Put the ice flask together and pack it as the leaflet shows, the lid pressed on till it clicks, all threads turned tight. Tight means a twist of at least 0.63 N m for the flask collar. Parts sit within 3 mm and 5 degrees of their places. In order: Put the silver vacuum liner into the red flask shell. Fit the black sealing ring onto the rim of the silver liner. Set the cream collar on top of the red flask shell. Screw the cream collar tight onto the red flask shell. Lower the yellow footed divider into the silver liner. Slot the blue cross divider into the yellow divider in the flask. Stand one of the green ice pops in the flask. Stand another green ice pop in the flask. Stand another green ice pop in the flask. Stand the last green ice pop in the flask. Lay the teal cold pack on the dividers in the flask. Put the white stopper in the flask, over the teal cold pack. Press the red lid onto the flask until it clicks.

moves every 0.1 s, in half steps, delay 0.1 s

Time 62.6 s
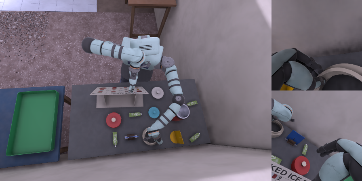C570 R520698330500600500478500402081t513490603i518589604m503590605e455665377 L576783242500600500423500564000t513466604i519455605m507455604e605722314

Li498515493
Lt503473485i497514493
hold
hold
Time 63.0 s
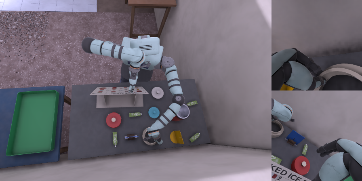C570 R520698330500600500478500402081t513490603i518589604m503590605e455665377 L576783242500600500423500564000t512466604i516455605m507455604e605722314

L498494504
hold
Lt505471484i500515493
Lm497513492
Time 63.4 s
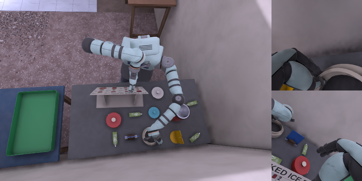C570 R520698330500600500478500402081t513490603i518589604m503590605e455665377 L576783242500600500423500564000t512466604i517455605m507455604e604722314

Lt505470483m497514492
L501484504500504500500t505469482m497514491
L501464504500512500500i496514493
L501442504500522500500
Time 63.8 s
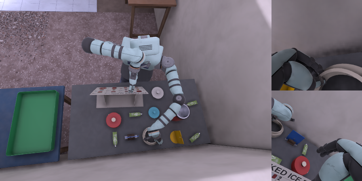C570 R520698330500600500478500402081t513490603i518589604m503590605e455665377 L576780242500600500426500567000t513466604i520456605m505455604e606720315

L503420506500530500500t505468481
L503402506500536500500t506465477i496517491m499516490
L503392506500540500500t506464476e534456518
L503386506500542502500e532456520
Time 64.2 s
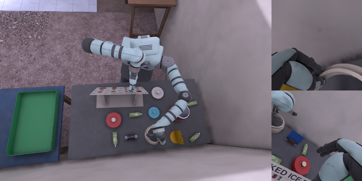C570 R520698330500600500478500402081t513490603i518589604m503590605e455665377 L577760243500600500446501584000t513466604i519456605m505456604e615711319

L503384506500542502500
L508394513500544500500
L517408522500546500500
L529430538502546500500
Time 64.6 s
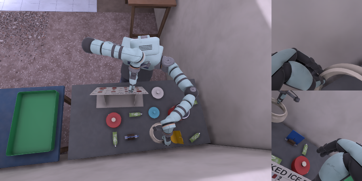C570 R520698330500600500478500402081t513490603i518589604m503590605e455665377 L579737245500600499478501598000t513466604i519456605m505455604e624704324

L544452554502546500500
L556472568500548500500
L565488577500548500500
L568496583502548500500
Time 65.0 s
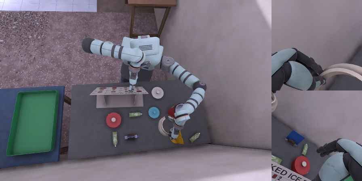C570 R520698330500600500478500402081t513490603i518589604m503590605e455665377 L591731259500600499514502599000t513466604i519456605m505455604e643704337

L570498585504548501500
L570498583504548499500
L568498583502548498500
L559504574502544500500
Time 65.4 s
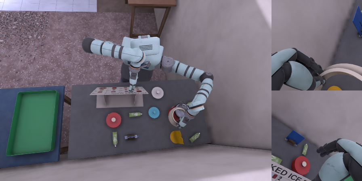C570 R520698330500600500478500402081t513490603i518589604m503590605e455665377 L606731277500600499549501587000t513466604i519456605m505455604e658705357

L549514561504534501500
L535524543504520501500
L519528527504510501500
L508522515
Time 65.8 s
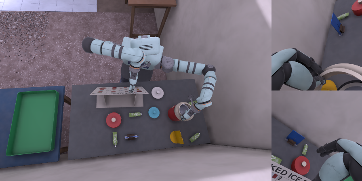C570 R520698330500600500478500402081t513490603i518589604m503590605e454665377 L614735286499600499563501577000t512466604i519456605m505455604e662705367

hold
hold
hold
L498500504502500496500
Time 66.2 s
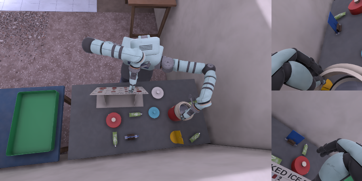C570 R520698330500600500478500402081t513490603i518589604m503590605e455665377 L615737287499600500564500577000t512466604i519456605m505455604e662705369

L497504506507500493500
L497504506509500493500
L497504506507500495500
L499506506
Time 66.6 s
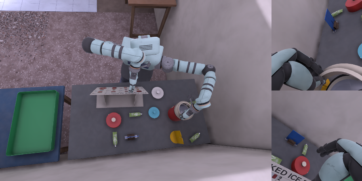C570 R520698330500600500478500402081t513490603i518589604m503590605e455665377 L615739288503600505564494577000t512466604i519456605m505455604e662705367

L499510504
L499510504500500498500
L498510504
L498514502
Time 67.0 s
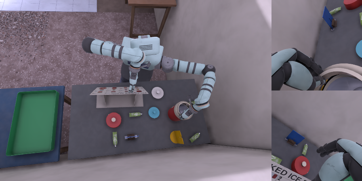C570 R520698330500600500478500402081t513490603i518589604m503590605e455665377 L615742288504600506564493576000t512466604i519456605m505455604e662705367

L498518502
L498516504
L499508504
L500502502
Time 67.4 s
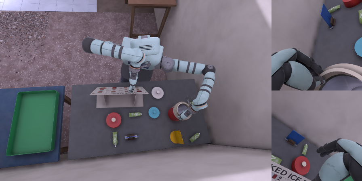C570 R520698330500600500478500402081t513490603i518589604m503590605e455665377 L615746288505600506564493576000t512466604i519456605m505455604e662705368

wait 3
Lt502480491i498509496m499509496
Lt500499500i500500501m500501500
Lt500501500i500499500m500499500
Lt500501500i500498500m501498500
Lt500501499i500497499m500498499
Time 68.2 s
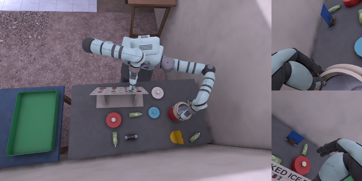C570 R520698330500600500478500402081t513490603i518589604m503590605e455665377 L615746288505600506564493576001t512469604i519455605m505454605e662705367

Lt500502500i500497500m500497500
Lt501509499i501490500m500491500
Lt501509500i501487500m501491501
Li501486501
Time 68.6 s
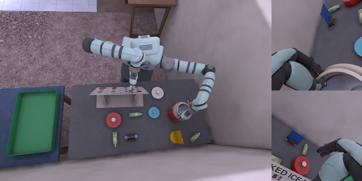C570 R520698330500600500478500402081t513490603i518589604m503590605e455665377 L615746288505600506564493576011t512473604i519450604m505449604e662705367

Lt500503501i501489501
L498486502i501495501m500497501
L498468504i500502500
L499448504i500505500
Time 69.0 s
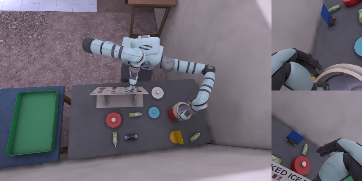C570 R520698330500600500478500402081t513490603i518589604m503590605e455665377 L615744288505600506564492576024t513478605i520438605m505444605e662705367

L499432504
L498434504
L496448501
L498464502m500501500
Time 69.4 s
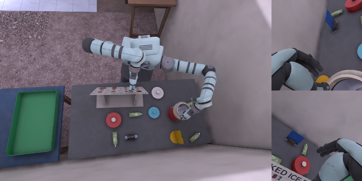C570 R520698330500600500478500402081t513490603i518589604m503590605e455665377 L615732288505600506564493576022t513478605i520443605m505443605e661705365

hold
hold
hold
hold
hold
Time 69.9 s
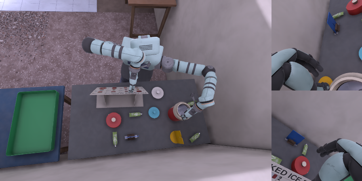C570 R520698330500600500478500402081t513490603i518589604m503590605e455665377 L615729288505600506564493576022t513478605i520443605m505444605e661705365

L498498502
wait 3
Lt500502500i500497500m500499500
Lt500514501i500483500m500490500
Lt500533498i500464495m500475499
Lt499544490i498458490m499456491
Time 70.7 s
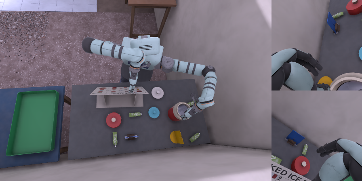C570 R520698330500600500478500402081t513490603i518589604m503590605e455665377 L615729288505600506564493576046t512490606i520428605m505435606e661705365

Lt499540485i497464486m498459488
Lt499526485i498477487m498468486
Lt501512491
Lt501505495
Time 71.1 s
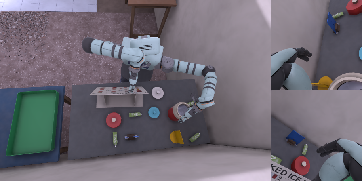C570 R520698330500600500478500402081t513490603i518589604m503590605e455665377 L615729288505600506564493576080t512528592i518393592m503394594e661705365

hold
L499496504500494500500
L501498506500486500500
L503500508498474502500
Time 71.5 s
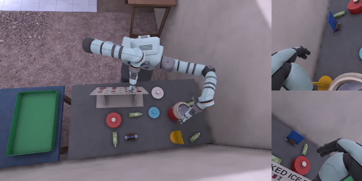C570 R520698330500600500478500402081t513490603i518589604m503590605e455665377 L615729288504600506560492580080t513531589i518390589m503389591e661705365

L507500511498464502500
L508500513498456500500
L510500515498448500500
L510502515498444502500
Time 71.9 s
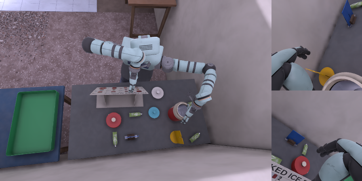C570 R520698330500600500478500402081t513490603i518589604m503590605e455665377 L617730291502600506530494595080t513531589i518390589m503389591e662704371

L510502515496444501500
L510502517496444499500
L510502517498442500500
L510502515498442500500
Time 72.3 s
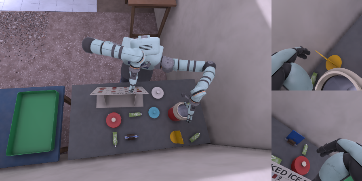C570 R520698330500600500478500402081t513490603i518589604m503590605e455665377 L620731294499600503487497599080t513531589i518390589m503389591e663703373

L508504515498444498500
L508502515498444498500
L510502515498444500500
L510502515498448500500
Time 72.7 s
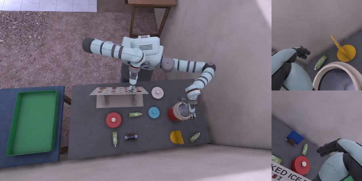C570 R520698330500600500478500402081t513490603i518589604m503590605e455665377 L622733296499600501446498584080t513531589i518390589m503389591e662703369

L506502513498456498500
L505500511498464498500
L503500508498474498500
L501498506500484498500
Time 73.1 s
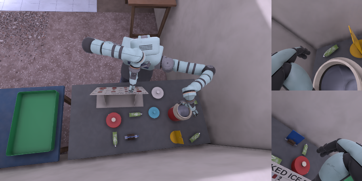C570 R520698330500600500478500402081t513490603i518589604m503590605e455665377 L624734298500600500425500566080t513531589i518390589m503389591e661704365

hold
hold
hold
L500512502
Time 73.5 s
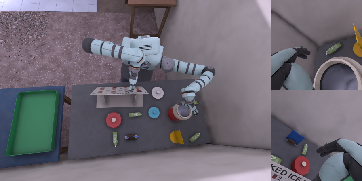C570 R520698330500600500478500402081t513490603i518589604m503590605e455665377 L624734299500600500423500564080t513531589i518390589m503389591e660705364

L500528502
L500532502
L500534502
L499532504
